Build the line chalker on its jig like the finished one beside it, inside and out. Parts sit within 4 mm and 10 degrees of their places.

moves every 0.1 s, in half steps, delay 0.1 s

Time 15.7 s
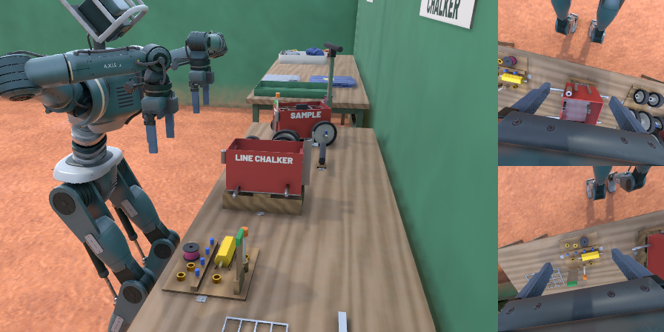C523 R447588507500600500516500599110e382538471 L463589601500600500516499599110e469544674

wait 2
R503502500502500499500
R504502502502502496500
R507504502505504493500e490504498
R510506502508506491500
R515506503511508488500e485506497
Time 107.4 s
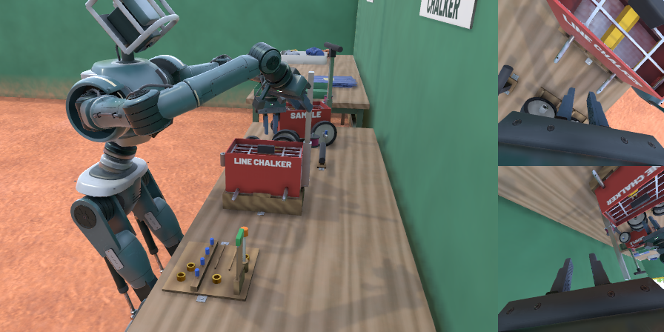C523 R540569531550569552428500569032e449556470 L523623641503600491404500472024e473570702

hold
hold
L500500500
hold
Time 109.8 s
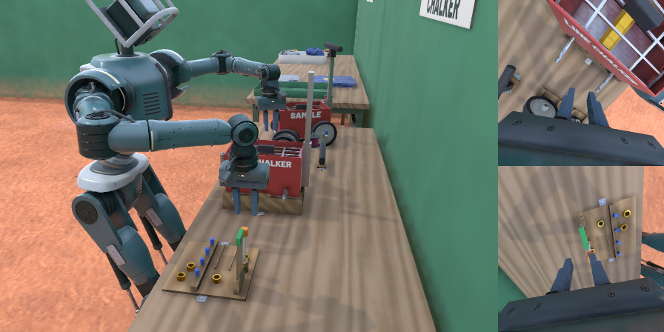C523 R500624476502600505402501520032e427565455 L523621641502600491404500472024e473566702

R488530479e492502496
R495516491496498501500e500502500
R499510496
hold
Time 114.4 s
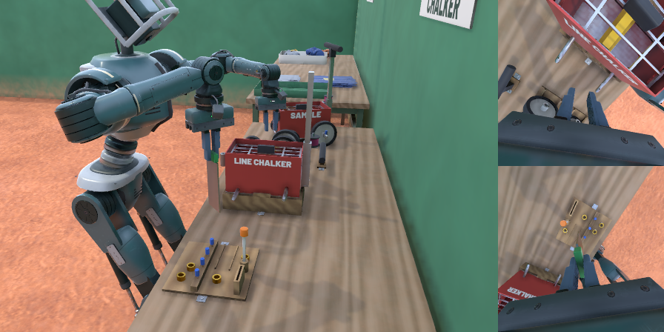C523 R477592498499600499419499442012e420554454 L523621641502600492404500472024e473565702

R463450583500436500500e534466518
R478464592500436500500e553464529
R497480602501434502500
R508490609501434502500
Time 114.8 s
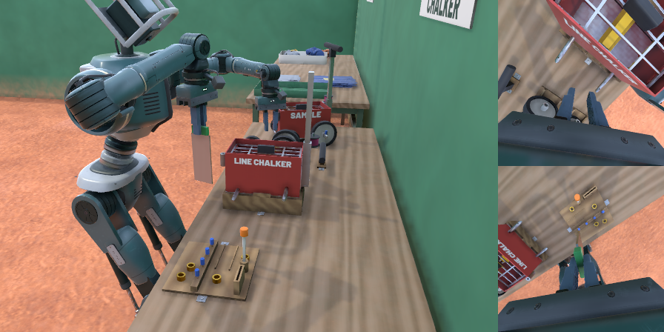C523 R470582515500600498453498412012e427547458 L523621641503600492404500472024e473565702

R515498613500436500500
R516498612502436499500
R518500611502436499500
R518500611502436499500
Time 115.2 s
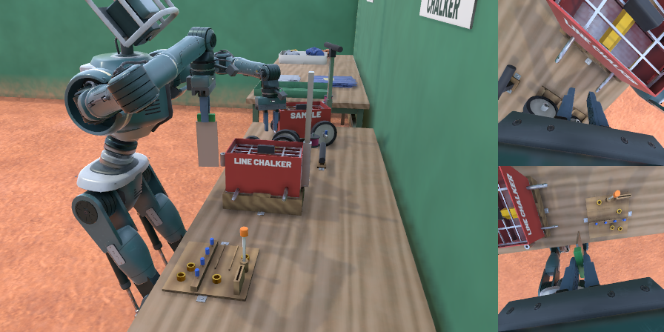C523 R473580540500600498505498400012e450542474 L523621641502600492404500472024e473565702

R517500614502436499500
R517500614500436500500e566490596
R518500611500436500500e556492597
R518498608502436499500
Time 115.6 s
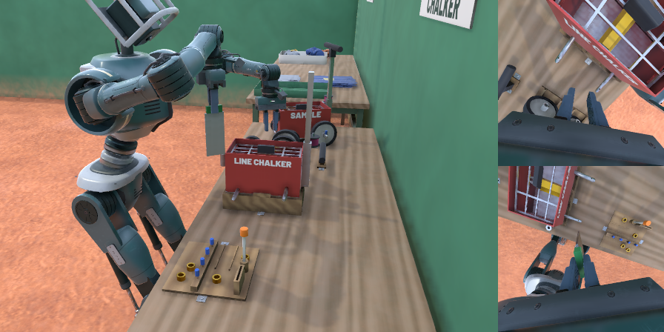C523 R476581560500600499544499410012e461541489 L523621641502600492404500472024e473566702

R518498611502436499500
R518500611502436499500
R515508608502436499500
R513516602502438499500
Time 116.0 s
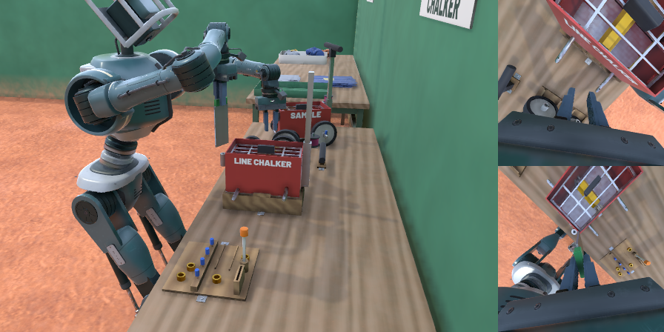C523 R480581583500600499579499439012e470540511 L523621641503600492404500472024e473566702

R508532587502444499500
R504546567500454500500
R502556543500468500500
R501556523500482500500
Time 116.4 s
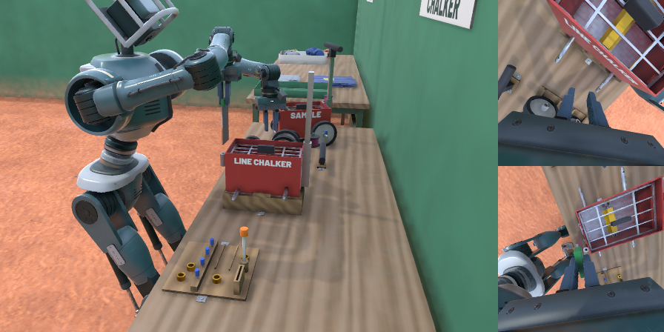C523 R481588603499600499598500478012e474546530 L523621641503600492404500472024e473566702

R502546509
R500534500502498499500
R499520498
R500512500
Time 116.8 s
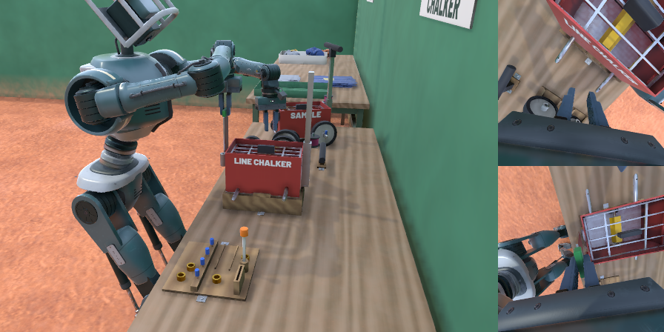C523 R482596605500600500599500484012e475550530 L523621641502600492404500472024e473566702

hold
R500502500
hold
hold
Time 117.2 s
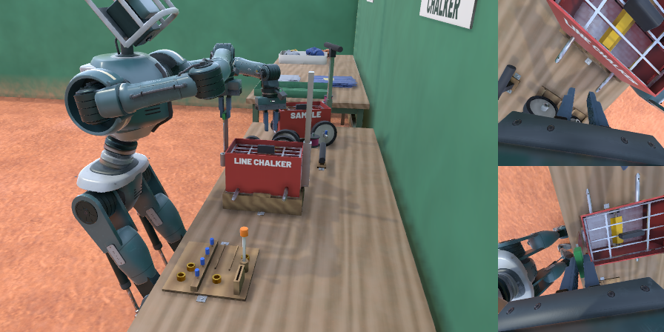C523 R481598604500600500599500484012e475551530 L523621641502600492404500472024e473566702

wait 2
R503500497
R506500498
R507502496497500500500
R509504495
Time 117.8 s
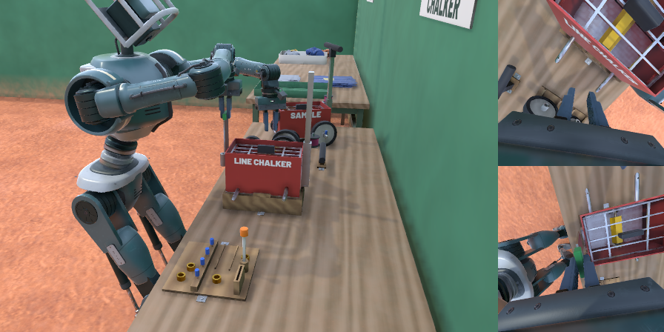C523 R482598604500600500599500484012e475551530 L523621641502600492404500472024e473566702

R509504495
R510506494
R508508494498502501500
R505510496
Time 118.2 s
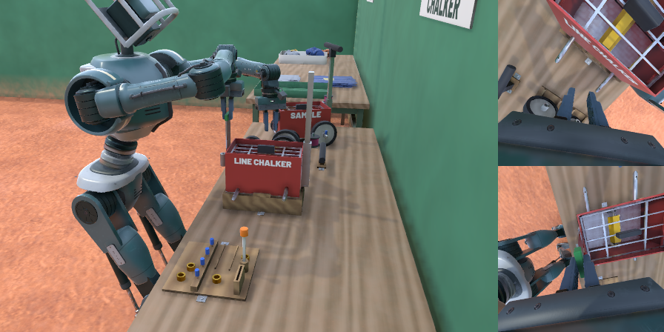C523 R484599603500600499599500484012e475551530 L523621641502600492404500472024e473566702

R502510499
R502510499
R500508500
R500506500
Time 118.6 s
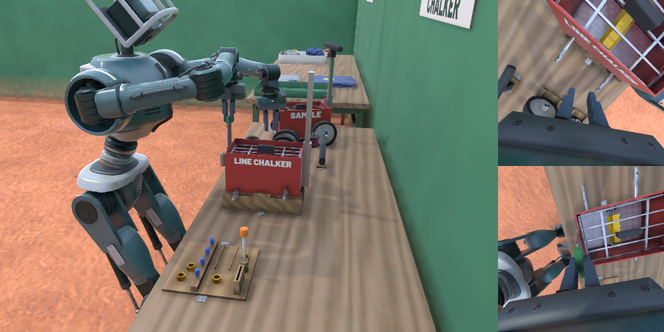C523 R485602602499600498599500483012e476552529 L523621641502600492404500472024e473566702

R500504500
hold
hold
hold
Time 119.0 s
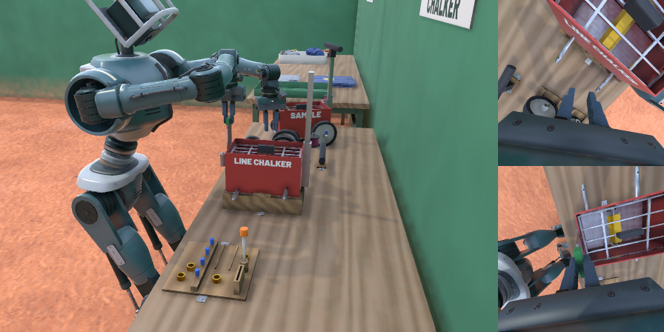C523 R485603602499600498599500483012e476553529 L523621641502600492404500472024e473566702

R500506500
R500516500
R500532500
R502544499
R502554499
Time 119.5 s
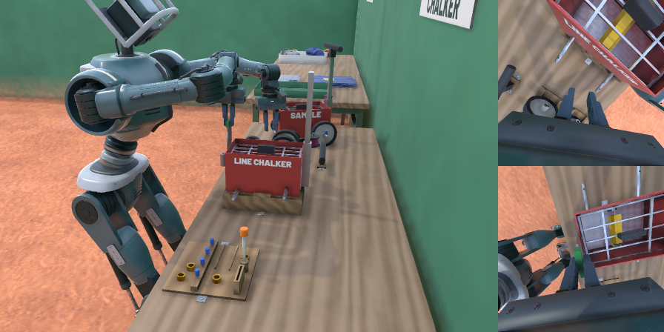C523 R485606602500600498599500483012e476554529 L523621641502600492404500472024e473566702

R502556499
R502550499499500498500
R502538499
R502524499
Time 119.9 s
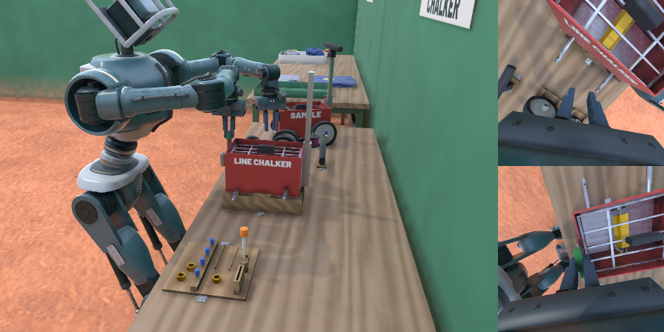C523 R484617602499600499599500483012e477560529 L523621641503600492404500472024e473566702

R503514497
hold
hold
hold
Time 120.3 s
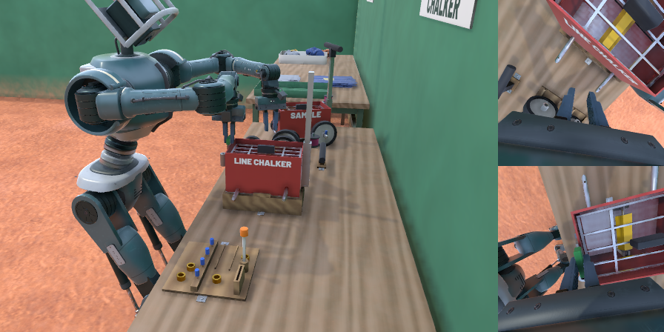C523 R484621602500600499599500483012e477562529 L523621641503600491404500472024e473566702

R503500497499500498515
hold
hold
hold
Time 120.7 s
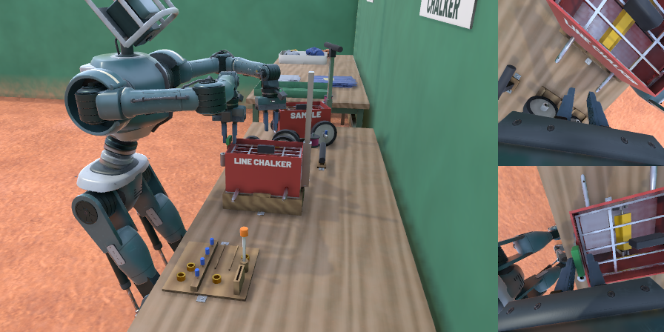C523 R485621602500600498599500483026e477561529 L523621641502600492404500472024e473566702

hold
hold
R498494501
R498486501
R498470501
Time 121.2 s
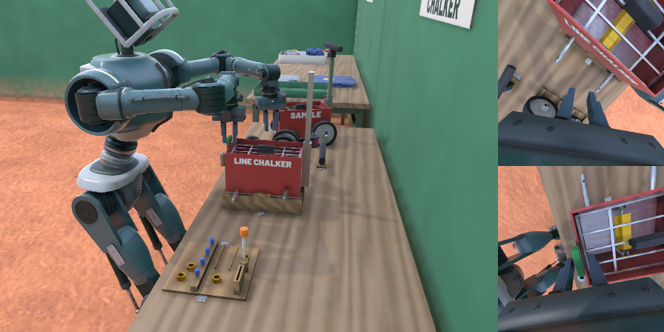C523 R485620602500600498599499483027e477561529 L523621641502600492404500472024e473566702

R499456498
R500450487503500500500
R499456474506500500500
R501480452509500498500
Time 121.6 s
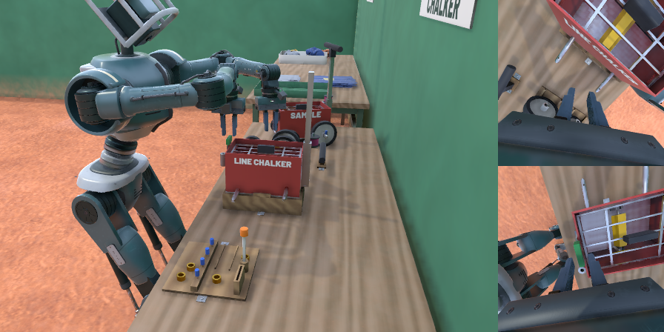C523 R484612602500600499599500484027e476557528 L523621641502600491404500472024e473566702

R500504432512500498509
R500526413514500498500
R499538406517500499500
R498544402519500497500
